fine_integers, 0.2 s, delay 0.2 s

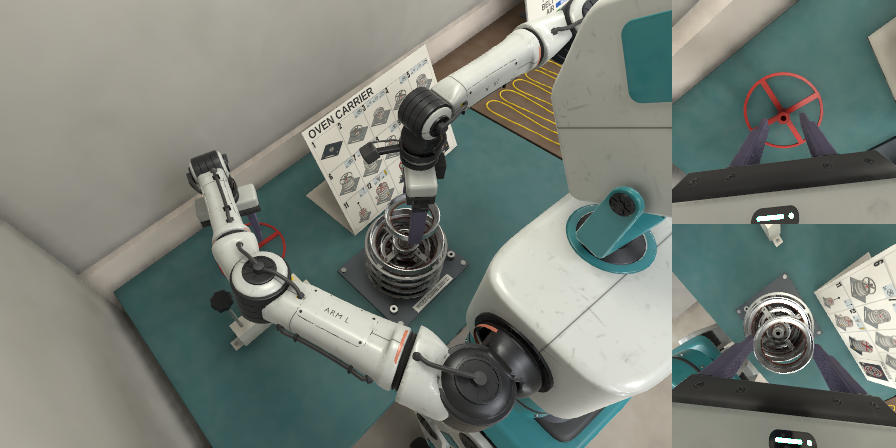R 356 51 213, 0 0 -100, 81 -59 0, 109. L 624 335 61, 0 0 -100, -33 -94 0, 58. Base. Camera 31 403 895, 49 -27 -83, -58 -81 -8
35597,5100,21344,28003,14155,20,10860,62371,33514,6116,30966,-5253,-60,5776,0,0,0

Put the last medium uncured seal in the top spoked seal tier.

34851,6604,16859,28333,13656,98,9887,62374,33492,6124,30964,-5254,-56,5776,-22,-1,-1
